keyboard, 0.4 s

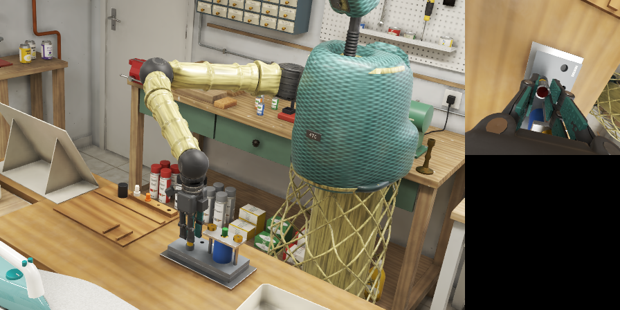R -39 940 1578, 3 100 4, 57 -5 82, 22. Camera 1042, 4 39 92, 100 -9 0

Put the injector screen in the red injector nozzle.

> a1 f4 x6
